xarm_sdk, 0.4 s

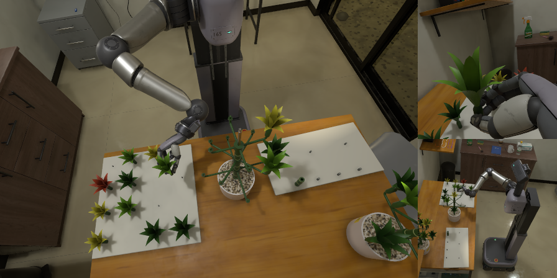R 589 -246 209, 86 -8 -50, -9 -100 1, 6, tips 13 30 104, 19 49 105, 5 48 105, -8 36 47. Base. Camera 826 -106 807, -48 -1 -88, 13 99 -9
arm.set_servo_cartesian([588.6, -245.8, 209.4, 178.6, -59.7, -3.8])
arm.set_gripper_position(65)
arm.move_thumb(12.6, 29.7, 104.1)
arm.move_index(19.4, 49.4, 104.6)
arm.move_middle(5.0, 47.5, 105.4)
arm.move_ring(-8.2, 35.7, 46.6)
base.move(0.0, 0.0, 0.0)

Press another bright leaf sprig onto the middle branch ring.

arm.set_servo_cartesian([554.9, -184.6, 299.5, 177.7, -58.9, 3.0])
arm.set_gripper_position(0)
arm.move_thumb(12.2, 38.5, 101.2)
arm.move_index(19.2, 46.2, 103.6)
arm.move_middle(4.6, 41.7, 102.8)
arm.move_ring(-8.1, 35.8, 46.5)
